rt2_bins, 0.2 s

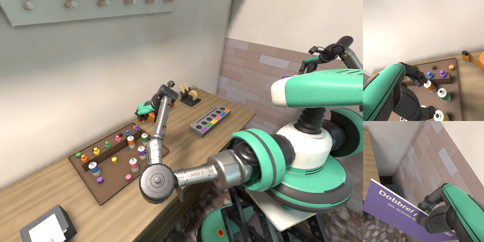R 395 -394 342, 0 0 -100, 94 -33 0, 0, tips 16 39 124, 25 52 126, 7 52 125, -10 43 56, -22 42 51. L 462 467 219, 17 -3 -98, -57 -82 -8, 50, tips 15 -14 124, 24 -79 126, 6 -80 125, -10 -41 66, -22 -39 60. Base. Camera -177 538 717, 72 -27 -63, -34 -94 2

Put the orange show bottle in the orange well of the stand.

0 128 128 128 128 128 128 255 128 128 128 128 128 128 128 128 128 128 128 128 128 128 128 135 144 116 125 123 155 123 128 128 128 128 128 128 128 128 128 128 128 128 128 128 128 128 128 128
